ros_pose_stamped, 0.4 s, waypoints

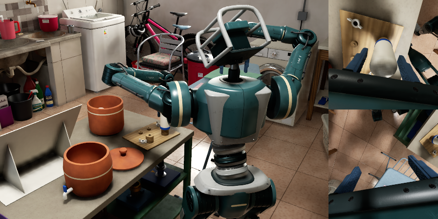R 332 -119 359, 0 0 -100, 0 100 0, 110. L 397 199 109, -1 1 -100, -80 -60 0, 70. Base. Camera -1153 465 865, 90 -15 -41, -16 -99 0
right_pose: {position: {x: 0.3318, y: -0.1193, z: 0.3592}, orientation: {x: 0.000, y: 1.000, z: 0.001, w: 0.000}}
right_gripper: {position: 0.1100}
left_pose: {position: {x: 0.3974, y: 0.1991, z: 0.1086}, orientation: {x: -0.894, y: 0.447, z: 0.009, w: 0.004}}
left_gripper: {position: 0.0696}
base: {forward: 0.0000, left: 0.0000, turn_left: 0.000}

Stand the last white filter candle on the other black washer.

right_pose: {position: {x: 0.3317, y: -0.1192, z: 0.3595}, orientation: {x: 0.000, y: 1.000, z: 0.001, w: 0.000}}
left_pose: {position: {x: 0.3972, y: 0.1993, z: 0.1092}, orientation: {x: -0.896, y: 0.445, z: 0.008, w: 0.001}}
left_gripper: {position: 0.0396}
base: {forward: -0.0003, left: -0.0001, turn_left: 0.000}
